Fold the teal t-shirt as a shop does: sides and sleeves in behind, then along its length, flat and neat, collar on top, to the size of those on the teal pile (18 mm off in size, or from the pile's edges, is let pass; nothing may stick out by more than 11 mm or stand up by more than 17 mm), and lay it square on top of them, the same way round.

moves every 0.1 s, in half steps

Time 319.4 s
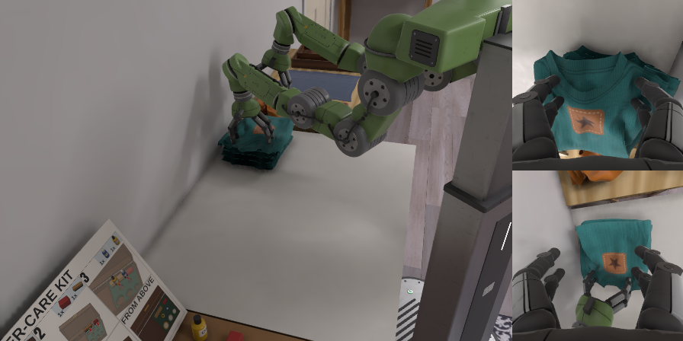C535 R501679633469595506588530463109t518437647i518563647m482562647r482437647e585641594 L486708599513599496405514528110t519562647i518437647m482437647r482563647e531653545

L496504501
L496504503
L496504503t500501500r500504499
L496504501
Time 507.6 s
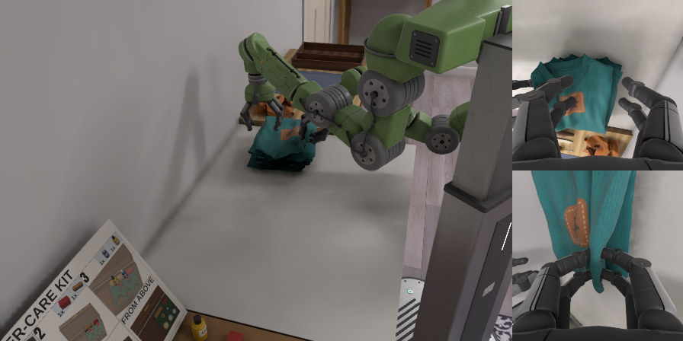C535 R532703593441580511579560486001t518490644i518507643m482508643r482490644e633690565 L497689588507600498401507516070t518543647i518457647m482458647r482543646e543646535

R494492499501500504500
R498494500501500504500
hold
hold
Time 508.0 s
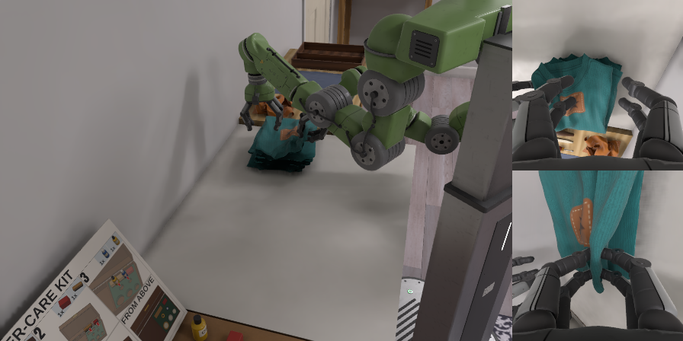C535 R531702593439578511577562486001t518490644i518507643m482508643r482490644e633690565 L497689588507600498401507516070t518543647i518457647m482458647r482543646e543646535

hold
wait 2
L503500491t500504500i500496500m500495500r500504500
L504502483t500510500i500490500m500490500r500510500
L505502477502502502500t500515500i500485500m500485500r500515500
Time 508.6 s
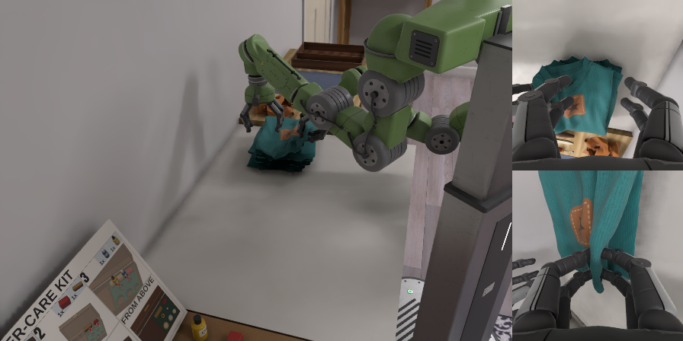C535 R531702593439578511577562486001t518490644i518507643m482508643r482490644e633690565 L497689586506600498401507516082t518549647i518451647m482451647r482549647e544647533

L506502473t500517500i500482500m500482500r500518500
L506506471t500514500i500483499m500483500r500517500
L505510469t500510500
L507512467500500502500t500506500
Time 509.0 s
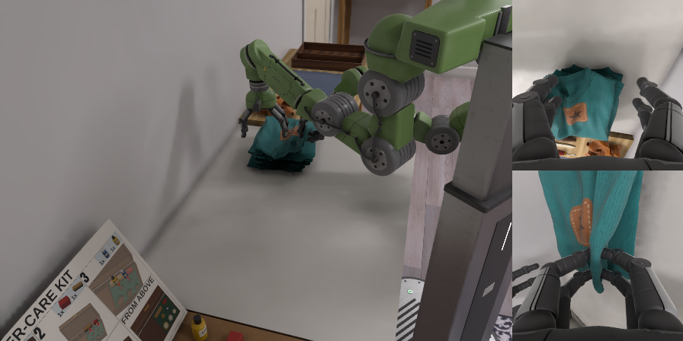C535 R531702593439578511577562486001t518490644i518507643m482508643r482490644e633690565 L498691580506600499402506517117t518567647i518433646m482433647r482567647e546650529

L509514466i500498500
L509518466500502502500
L509520468500502502500
L512522470500500502500
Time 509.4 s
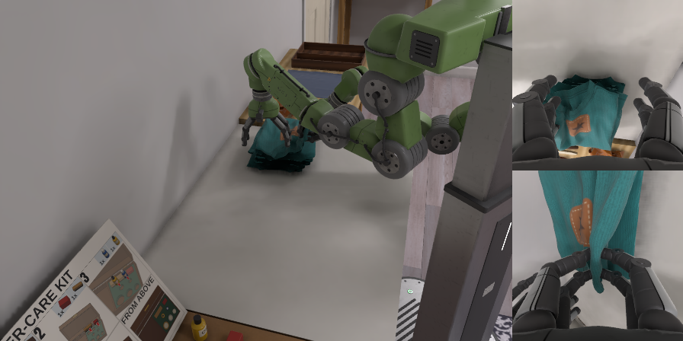C535 R531702593439578511577562486001t518490644i518507643m482508643r482490644e633690565 L500695573504600500402504517121t518569647i518432647m482432647r482568647e550656523

L512522470500500502500
Re500498500 L512526470500500502500e517534481
L512532472500500502500
L514536476498500502500
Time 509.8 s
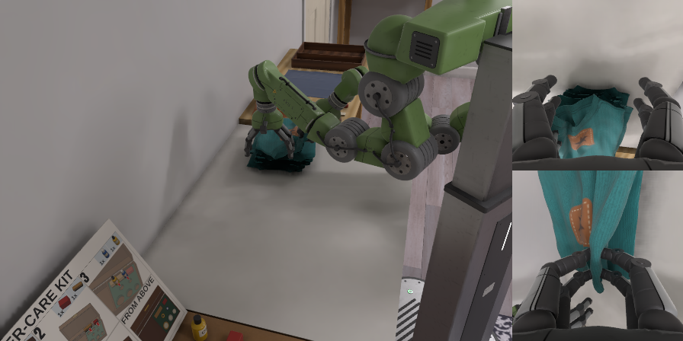C535 R531702593439579511577562486001t518490644i518507643m482508643r482490644e633690565 L502702566502600500402502517121t518569647i518432647m482432647r482568647e554663518

L513536478
L513538480500500502500
L511536482
L512534484500500502500
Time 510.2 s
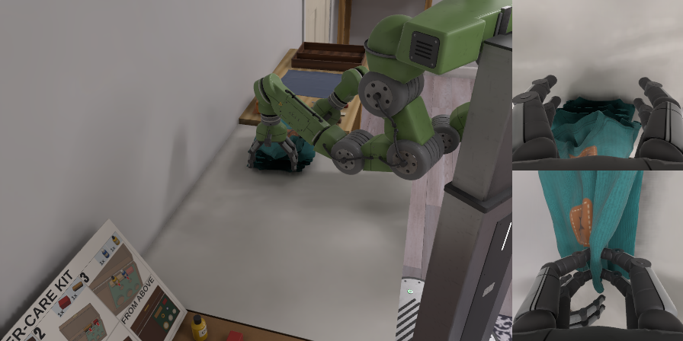C535 R531702593439578511577562486001t518490644i518507643m482508643r482490644e633690565 L504710562501600500402501517121t518569647i518432647m482432647r482568647e558670514

L512532486e516518485
L510528488e514510488
Re500498500 L509522491e511512490
L505512495500500502500
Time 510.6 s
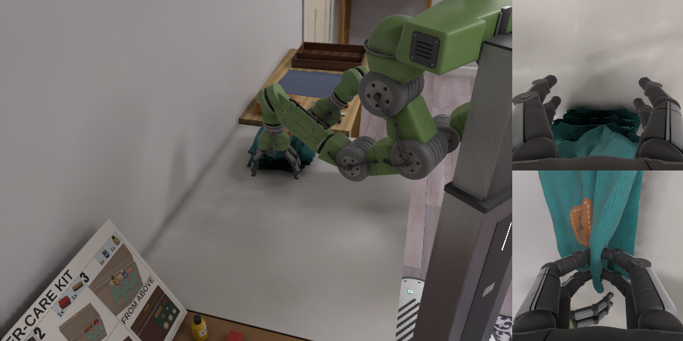C535 R531702593439578511577562486001t518490644i518507643m482508643r482490644e633690565 L506716560500600500402500517121t518569647i518432647m482432647r482568647e561674512

hold
hold
hold
R496500499499500496500
R490500500499500492500
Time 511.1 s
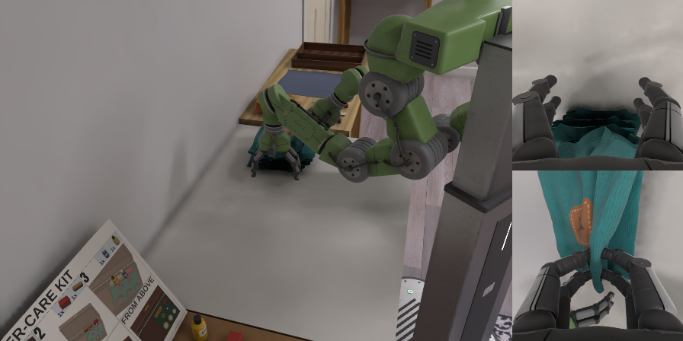C535 R530703593440579511578561486001t518490644i518507643m482508643r482490644e632689565 L506716560500600500402500517121t518569647i518432647m482432647r482568647e562674511

R486500500499500492500
R484504498498498490500
R484504498498498488500
R484504500498500488500
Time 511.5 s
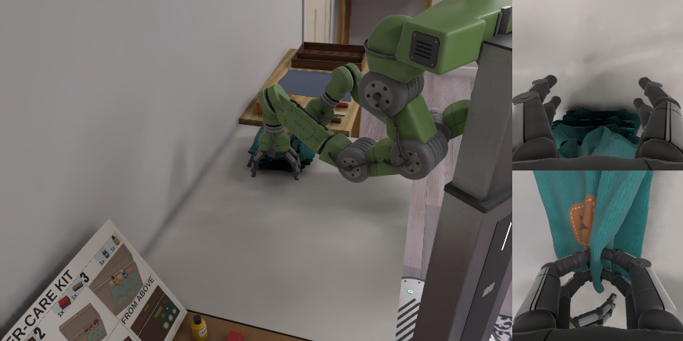C535 R527704593446584509583554486001t518490644i518507643m482508643r482490644e626686567 L506716560500600500402500517121t518569647i518432647m482432647r482568647e562674511

R484506500498500484500
R484506498497500482500
R486508498497500480500m500462472
R488510500497500478500
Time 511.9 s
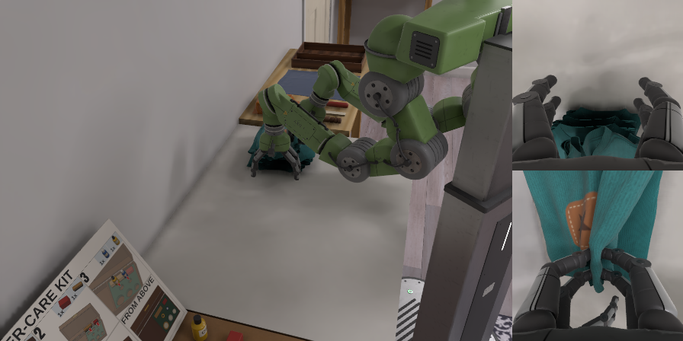C535 R523706593458590507589543485001t518490644i518507643m482508643r482491644e617681569 L506716560500600500402500517121t518569647i518432647m482432647r482568647e562674511

R490510500497500478500
R492510499497500480500
R494510499498500484500
R496510499498500484500
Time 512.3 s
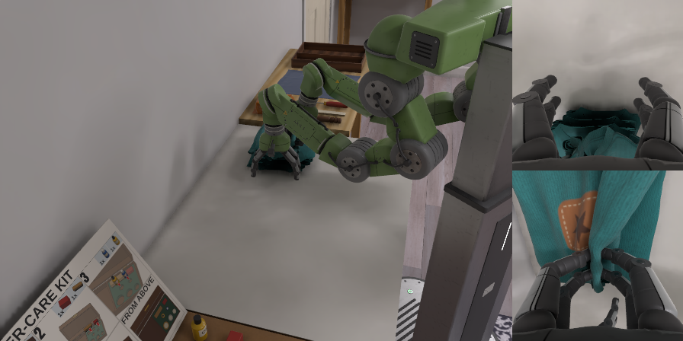C535 R521708593472596505594529484001t518490644i518507643m482508643r482491643e608675571 L506716560500600500402500517121t518569647i518432647m482432647r482568647e562674511

R498508498495500483500
R502504498495500483500
R504504499497500482500
R504506499497500482500t500526485i500465476m500463475r500537475
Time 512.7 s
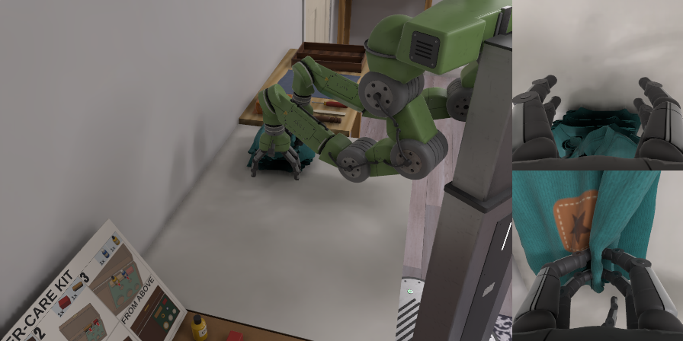C535 R521708593485599503597516483001t518490644i518507643m482509643r482491643e602669572 L506716560500600500402500517121t518569647i518432647m482432647r482568647e562674511

R506504497498500486500t500523487i500468479m500467478r500533478
R508504499498500488500t500521488i500470481m500468480r500532480
R508506499497500490500t500516493i500477488m500476487r500524488
R508504499497500492500t500503500i500495499m500494498r500506498
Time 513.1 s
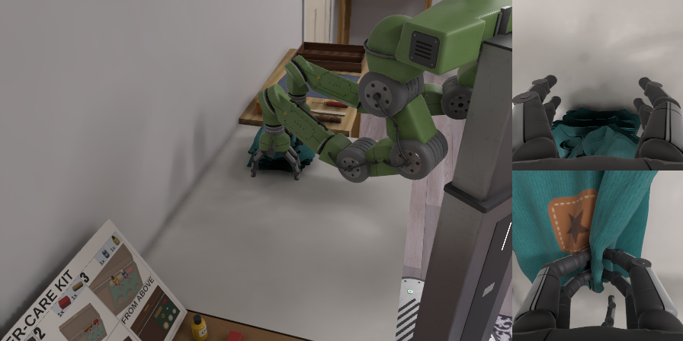C535 R522708593494600501598506483002t518490644i518508643m482509644r482491644e598665573 L506716560500600500402500517121t518569647i518432647m482432647r482568647e562674511

R508504499t500494502i500508503m500507502r500493502
R510506498500500498500t500492502i500511503m500509502r500491502
R510506498t501490502i500515503m500512502r500489502
R510504498r500492502
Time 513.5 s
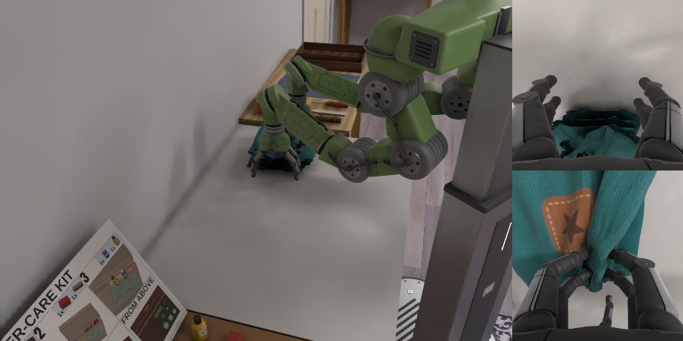C535 R523709593496600501599504483017t518483646i518516646m482517646r482483646e598664573 L506716560500600500402500517121t518569647i518432647m482432647r482568647e562674511

R508504501t501491501i500513501m500511501r500490501
R508504501t500492501m500504500r500492501
R510504500500500502500t500492500i500510500m500503500r500491500
R510504500501500504500t500493500i500508500m500503500r500492500
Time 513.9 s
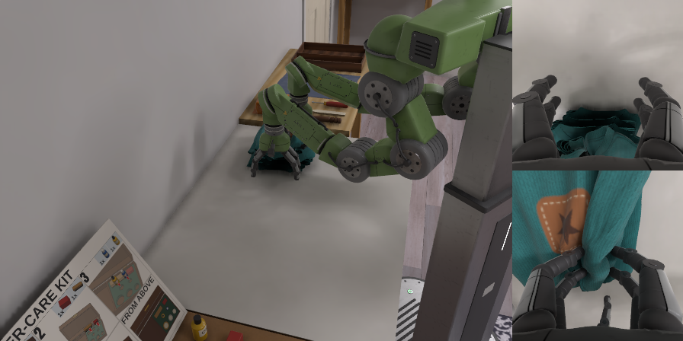C535 R524709592496600501598504483039t519473647i518528647m482524647r482474647e599665573 L506716560500600500402500517121t518569647i518432647m482432647r482568647e562674511

R508504499501500506500i500501500
R508504499501500508500t500495500i500498500m500504500r500494500
R508502499502500510500t500499500m500498500r500499500
R508504499502500510500t500508499i500491498m500489498r500511498
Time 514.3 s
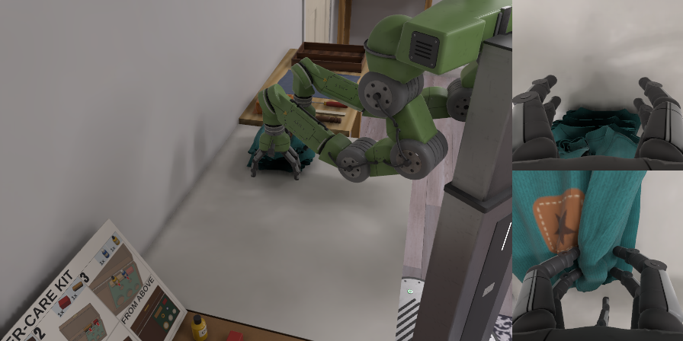C535 R525710592490599502598510483046t519468647i518530647m482527647r482467647e603669572 L506716560500600500402500517121t518569647i518432647m482432647r482568647e562674511

R508504499503500510500t500514497i500484496m500482495r500520496
R506504499501500508500t500514496i500484495m500483494r500520495
R504502499t500509498i500491498m500491498r500511498
R504502501500500502500t500504500i500498500m500498501r500503500
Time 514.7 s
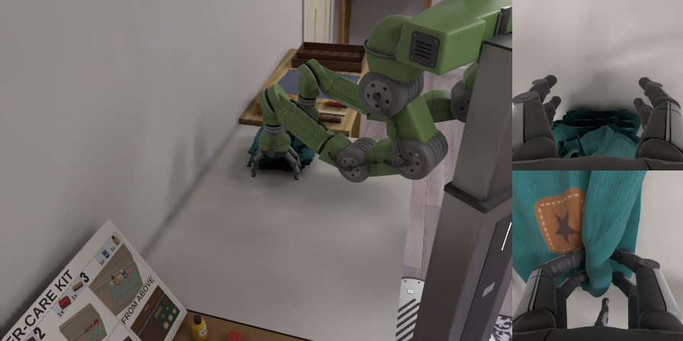C535 R526710592485599503597516483019t519481644i518516643m482511642r482484643e606672571 L506716560500600500402500517121t518569647i518432647m482432647r482568647e562674511

Rt500501502i500502502m500502503r500499502
Ri500503502r500498502
hold
Rm500501501
R502502500
Ri500501501r500499501
hold
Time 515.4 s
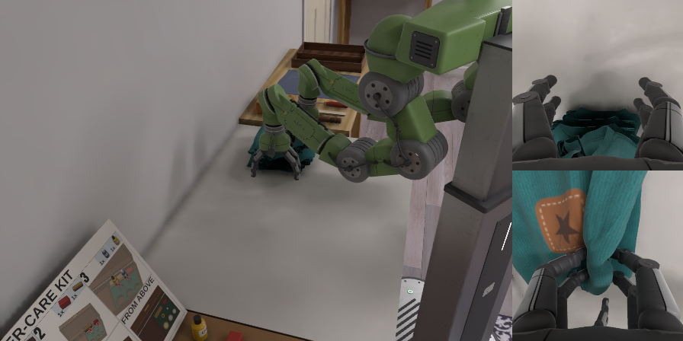C535 R526710592484599503597516484022t519481646i518519646m482514646r482482646e607672571 L506716560500600500402500517121t518569647i518432647m482432647r482568647e562674511

hold
Rt500504499i500495498m500495498r500505498
R502502502501502504500t500508497i500489496m500489496r500511496
R502502502501502506500t500514495i500482493m500482492r500518493
R504500499501500508500t500518493i500477490m500477489r500523490
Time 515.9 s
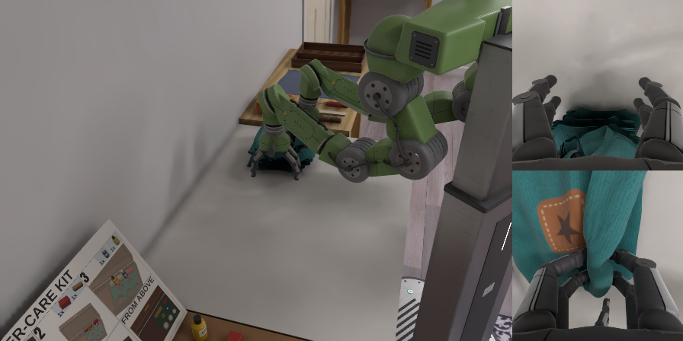C535 R525710592481598504597519483009t519486644i518512643m482508644r482488644e607673571 L506716560500600500402500517121t518569647i518432647m482432647r482568647e562674511

R502500500501500508500t500521491i500473486m500472484r500528485
R502502500501500508500t500521490i500473485m500471483r500529484
R502502500502500510500t500522489i500471483m500469481r500531482
R500502500502500510500t500523487i500468481m500467478r500533480
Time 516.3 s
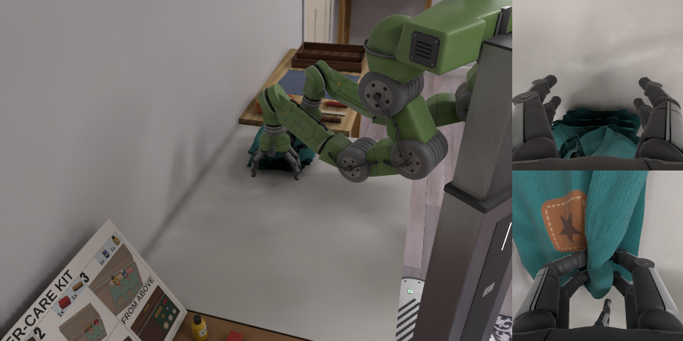C535 R525710592474596505595526483006t519489644i518511643m482507644r482489644e611676570 L506716560500600500402500517121t518569647i518432647m482432647r482568647e562674511

R500502500502500510500t500527483i500463475m500462472r500538474
R500502500502500510500t500528483i500462474m500461471r500539473
R500502500502500512500
R500502500502500512500
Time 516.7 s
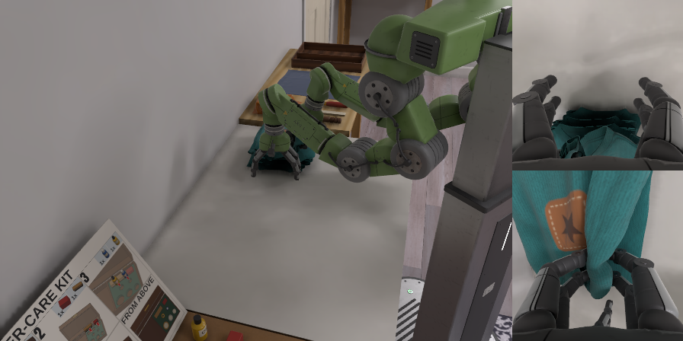C535 R525710593467594506593534484005t519489644i518510643m482507643r482489644e614679569 L506716560500600500402500517121t518569647i518432647m482432647r482568647e562674511

R498502500502500514500
R498502500502500514500
Rr500540472
R502502500501500504500
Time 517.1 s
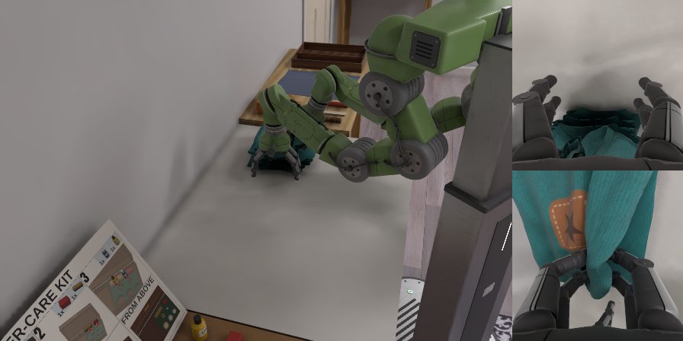C535 R524710593460592507590540484005t519489644i518510643m482507643r482489644e617682569 L506716560500600500402500517121t518569647i518432647m482432647r482568647e562674511

hold
hold
R500500500
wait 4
R502498500
R504498501
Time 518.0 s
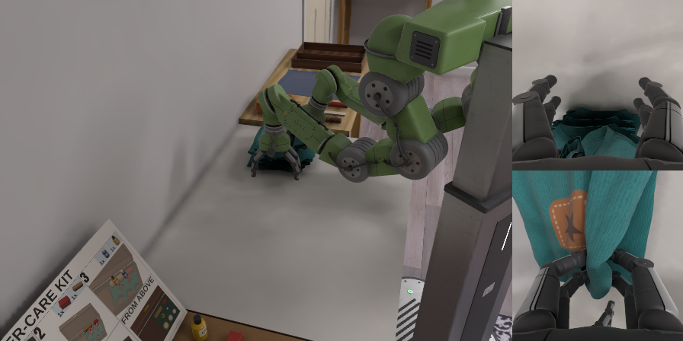C535 R524710593460591507590541484005t519488644i518510643m482507643r482489644e618682568 L506716560500600500402500517121t518569647i518432647m482432647r482568647e562674511

R506496501
R508496499
R510496500
R510496500
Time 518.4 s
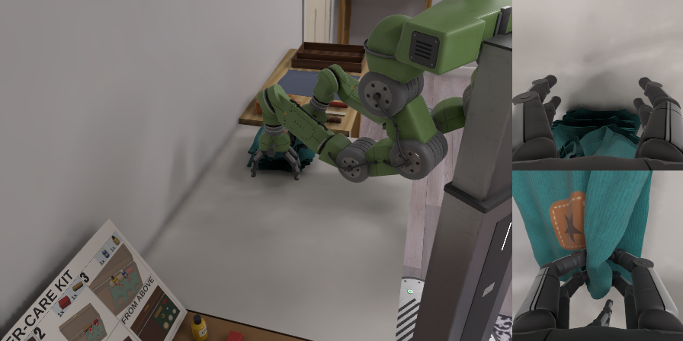C535 R526709593460591507590541485005t519488644i518510643m482507643r482489644e619683568 L506716560500600500402500517121t518569647i518432647m482432647r482568647e562674511

R512498500
R512498498
R514496498
R514496500
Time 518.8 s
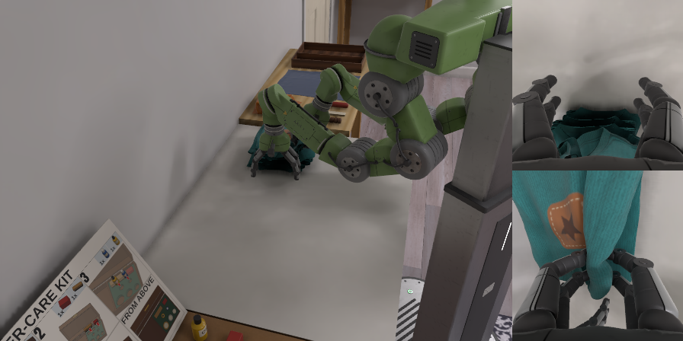C535 R528709593460591507590541484005t519488644i518510643m482507643r482489644e620683568 L506716560500600500402500517121t518569647i518432647m482432647r482568647e562674511

R514500500
R514500498
R512498498
R510498498
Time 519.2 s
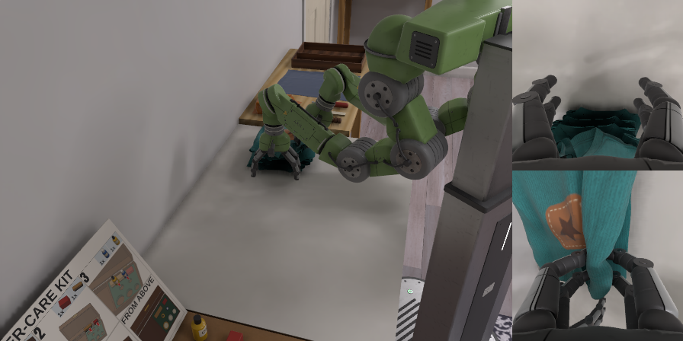C535 R530709593460591507590541485005t519488644i518510643m482507643r482489644e622684568 L506716560500600500402500517121t518569647i518432647m482432647r482568647e562674511

hold
R504498499
hold
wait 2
L500488502t500494500i500506500m500505500r500494500
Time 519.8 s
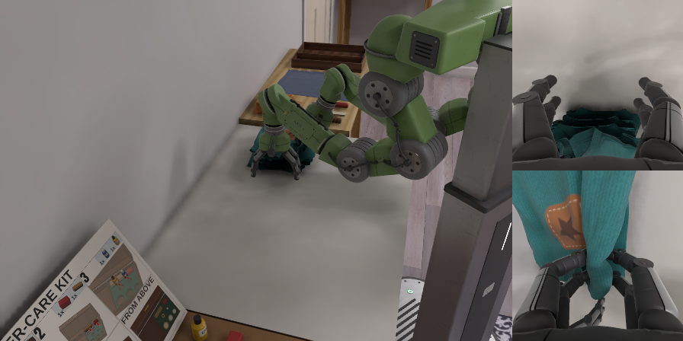C535 R531709593460591507590541484005t519488644i518510643m482507643r482489644e623684568 L506716560500600500402500517120t518568647i518432647m482432647r482568647e562674511

L497478505t500488500i500511500m500511500r500489500
L495470507500500498500t500488500i500512500m500512500r500488500
L495466509t500492500i500512500m500511500r500489500
L494462513t500495500i500512500m500511500r500488500
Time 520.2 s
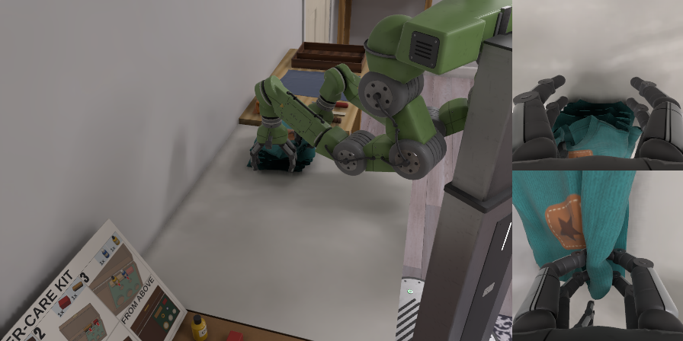C535 R530709593460591507590541484005t519488644i518510643m482507643r482489644e623684568 L504710562501600500402501517093t518555647i518446647m482445647r482554647e560670513

L492458515500500498500t500496500i500512500m500511500r500488500
L493458517t500495500i500505500m500510500r500495500
L491460520500500498500t500493500i500505500m500505500r500495500e477474522
L491462524500500498500t500492500m500503500r500497500e473478524
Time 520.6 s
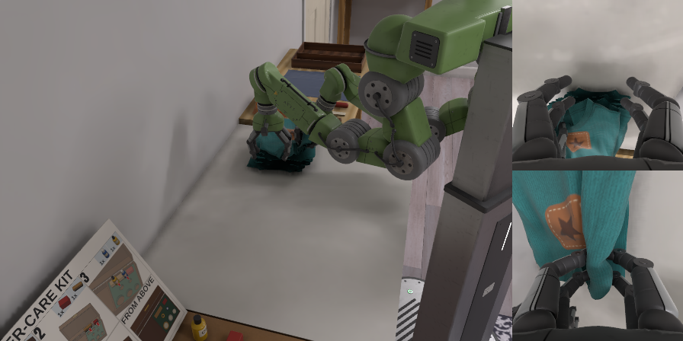C535 R530709593460591507590541484005t519488644i518510643m482507643r482489644e623684567 L502701566503600500402503517078t518549647i518455647m482455647r482546647e555663517

Re496506501 L490466526t500499500i500507500m500506500r500493500e477470524
L490470526500500498500t500488499i500525496m500525496r500475496e477472524
L492474526t500499500i500501500m500501500r500499500e477476524
L490478530500500498500t500498500i500499500m500499500r500501500
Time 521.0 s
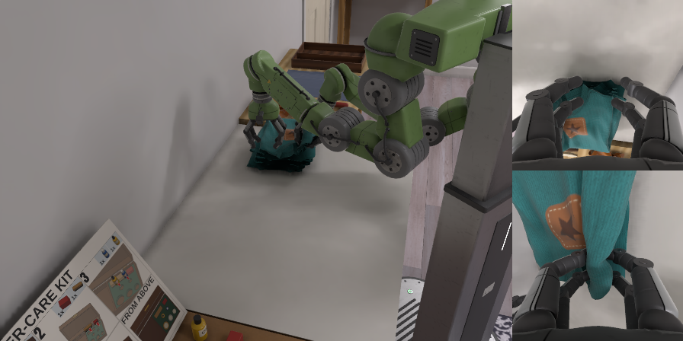C535 R530709593460591507590541485005t519488644i518510643m482507643r482489644e623684568 L499695572504600499402504517058t518542647i518467646m482467646r482533646e550657522

L491480532i500487501m500487501r500512501
L491482534
L491484534500500500500
L493486533500500498500
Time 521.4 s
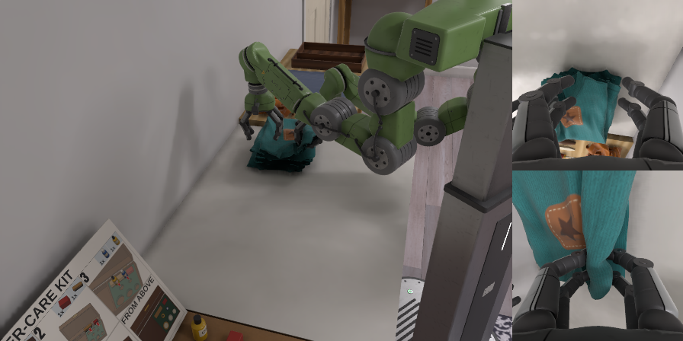C535 R530709593460591507590541484005t519488644i518510643m482507643r482489644e623684567 L496692580506600498402506517070t518543647i518458646m482458646r482542646e546653528

L495488533
L495490531502500500500
L494492527502500500500
L495494523
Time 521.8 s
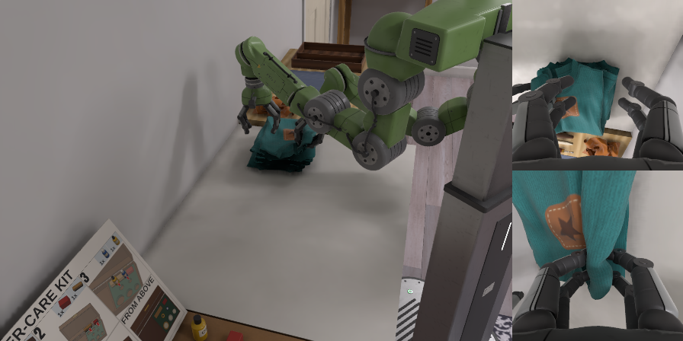C535 R530709593460591507590541484005t519488644i518510643m482507643r482489644e623684567 L494690587507600498402507517070t518543647i518457646m482457646r482542646e542650534

L499496518500500500500
L502498510
hold
hold
hold
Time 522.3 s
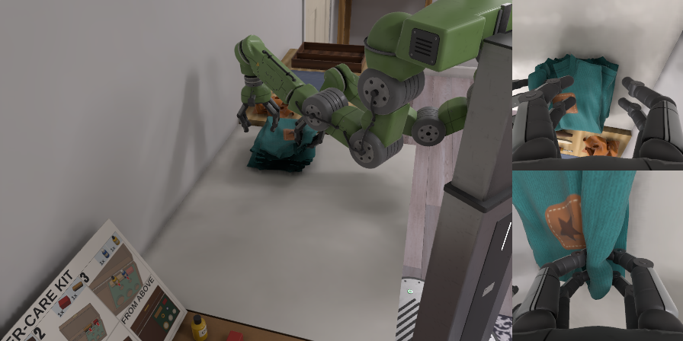C535 R530709593460591507590541484005t519488644i518510643m482507643r482489644e623684567 L494690589507600499402507517070t518543647i518457646m482457646r482542646e541649536

L502498500
hold
R506500501
R510500500
R512500498
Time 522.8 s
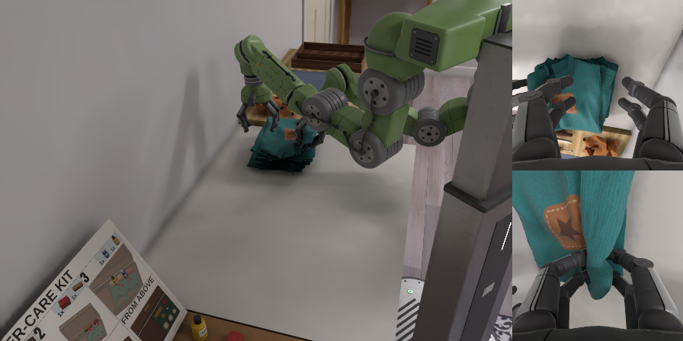C535 R531709593460591507590541484005t519488644i518510643m482507643r482489644e624684567 L494690589507600499402507517070t518543647i518457646m482457646r482542646e541649536

R512498498
R512498500
R512500500
R512500500
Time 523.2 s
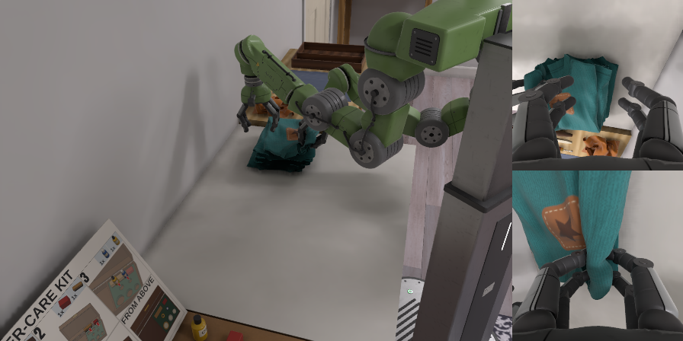C535 R534709593460591507590541484005t519488644i518510643m482507643r482489644e625685567 L494690589507600499402507517070t518543647i518457646m482457646r482542646e541649536

R510500500
hold
hold
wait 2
Rt500528484i500465477m500463474r500538475 L506502501t500496499i500505500m500505500r500495500
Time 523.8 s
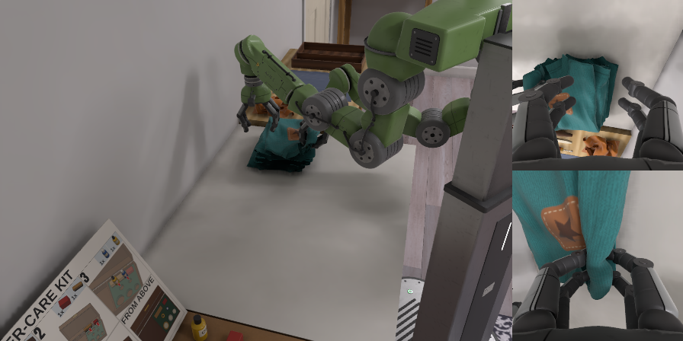C535 R534709593460591507590541485005t519488644i518510643m482507643r482489644e626685567 L494690589507600499402507517070t518543647i518457646m482457646r482542646e541649536

Rt500517492i500477489m500477487r500525487 L510504502t500490499i500510500m500510500r500490500
R504498499t500501499i500498500m500499499r500504499 L515506504t500488500i500512500m500512500r500488500
Rt500493502i500508503m500511503r500493502 L517508506t500488500i500512500m500512500r500488500
Rt500491502i500512503m500515503r500490503 L519510507500500502500t500489500i500512500m500512500r500488500
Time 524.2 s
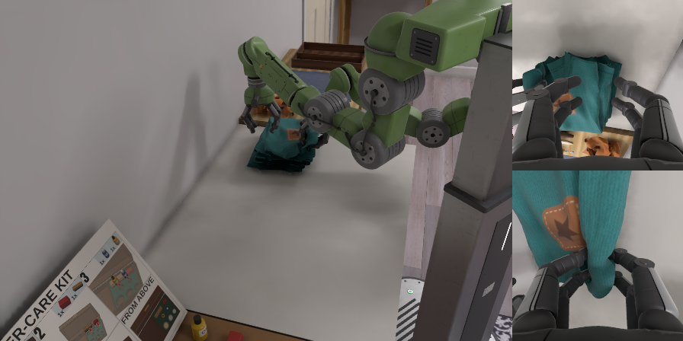C535 R535709593460591507590541484014t519484646i518514645m482512645r482486645e626685567 L497692590507600498402507517044t518530646i518470646m482470646r482530646e542651536

R502498500m500513503 L519512507t500488500i500511500m500512500r500489500
Rt499492501i500510502m500510501r500492501 L519512507t500489500i500511500m500512500r500489500
Rt500497500i500503500m500503500r500497500 L519512507502500502500m500508500
R502498500t500497500i500503500m500504500r500497500 L519512507t500492497i500513496m500513496r500487496
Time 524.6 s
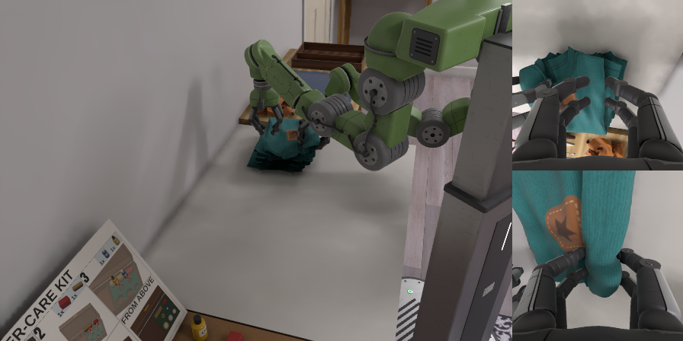C535 R534709593460591507590541484030t518476647i518522647m482522647r482477647e626685567 L501695592505600499402506517020t518518646i518481646m482482646r482518646e544654536

Ri500504500m500504500r500498500 L519514507t500499500i500501500m500501500r500499500
Rt500498500i500504500m500506500r500497500 L517514507500500502500t500499500i500502500m500502500r500498500
R504498497m500506500 L517514506t500488495i500516493m500517493r500484493
Ri500503500 L515514506t500500501i500499501m500500501r500501501
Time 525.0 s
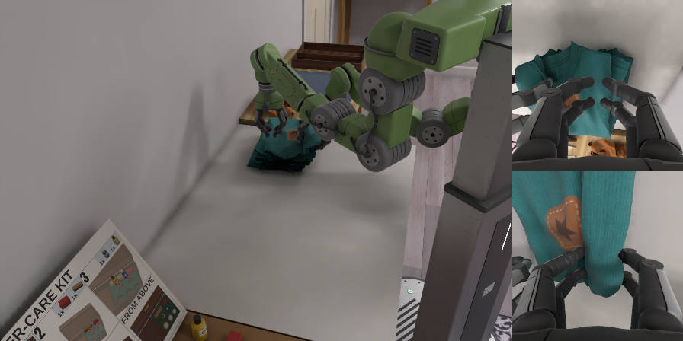C535 R535709593460591507590541484035t519474647i518526646m482526646r482475647e626685567 L504699593505600500402505517002t518510643i518492643m482493643r482508643e547657535

R502498500i500501500 L513514504500500502500t500496499i500506498m500507498r500494498
R502498500 L511514504t500490496i500515494m500516493r500484493
L509514503t500503501i500496502m500494502r500505502
L507512503t500506503i500492504
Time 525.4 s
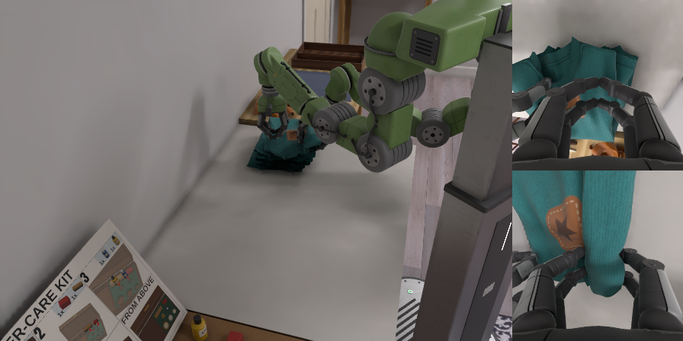C535 R535709593460591507590541484036t519474647i518527646m482528646r482474647e626685567 L506702595504600499402504517000t518510644i518493643m482492644r482508644e548660535

R502498500m500501501 L507512503m500491503
L506512501r500504502
R504496499m500500501 L504512501
L504510501
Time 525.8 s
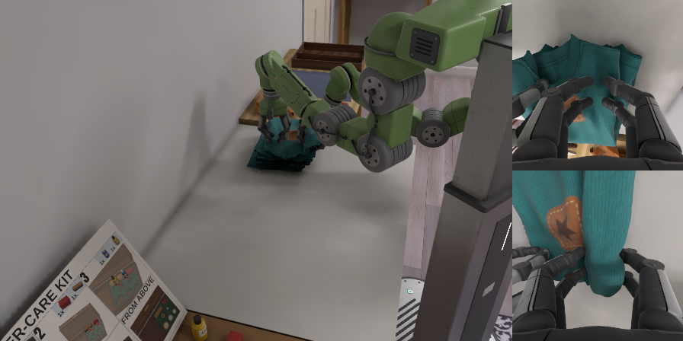C535 R535708593460591507590541484036t519474647i518527646m482528647r482474647e626685567 L506705595504600499402504517012t518514647i518486647m482486646r482515647e548662535

Rm500498500 L504510501
L504508499
L504508499
R502498498 L504508499
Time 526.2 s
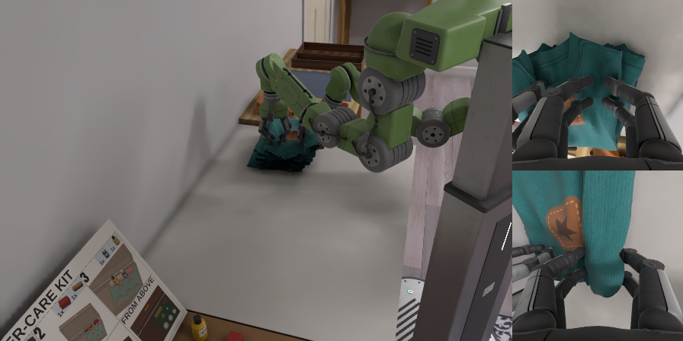C535 R535708593460591507590541484036t519474647i518527646m482527647r482474647e626685567 L507707595504600500402504517013t518515647i518486647m482486646r482514647e549663535

L504506499
L502504500
R502498500 L502504500
hold
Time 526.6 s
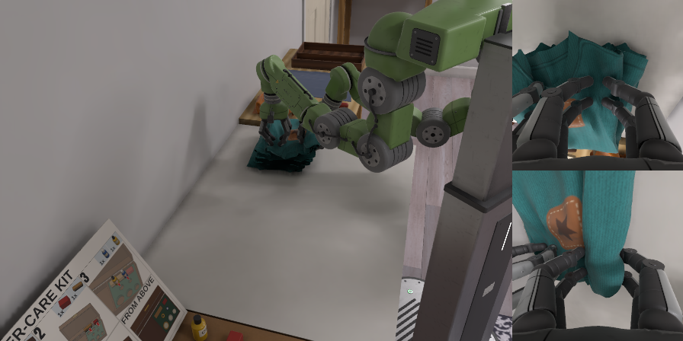C535 R535708593460591507590541484036t519474647i518527646m482527647r482474647e626685567 L507708596504600500402504517012t518514647i518486647m482486646r482514647e549664535

hold
hold
Lr500501500
hold
hold
hold
hold
L500500498
hold
hold
hold
Lt500501500r500502500
hold
hold
hold
Lr500501501
hold
hold
hold
Lt500501501
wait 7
Lt500501500
hold
hold
hold
hold
L500500500
L498500500
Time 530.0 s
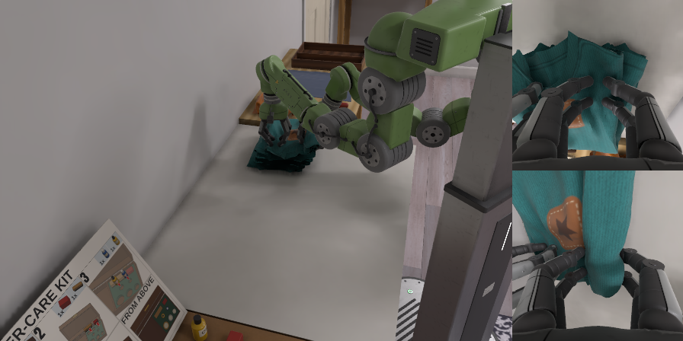C535 R535708593460591507590541484036t519474647i518527646m482527647r482474647e626685567 L506709596504600500402504517013t518515647i518486647m482486646r482515647e549664535

L496500501
L494500501r500500501
L494500501
L494500501
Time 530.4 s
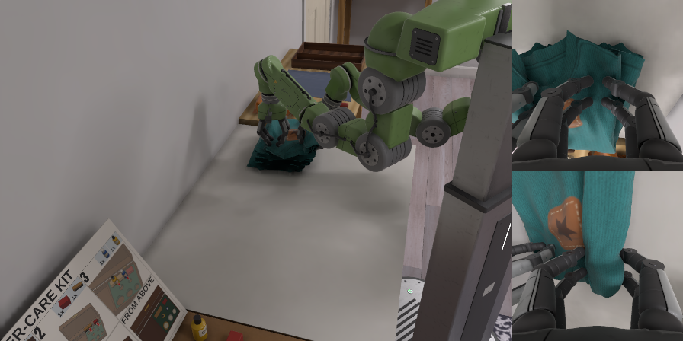C535 R535708593460591507590541484036t519474647i518527646m482527647r482474647e626685567 L505709596504600500402504517012t518514646i518486647m482485646r482513647e548664536

L492500501
L492500501r500502500
L494500501
L494498503r500503500
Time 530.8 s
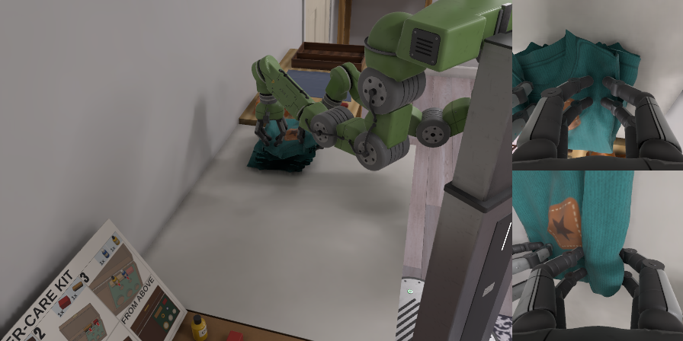C535 R535708593460591507590541484036t519474647i518527646m482527647r482474647e626685567 L503709596504600499402504517012t518514646i518486647m482485646r482513646e546664537

L494498503
L494500503r500504501
L496500501
L496500501
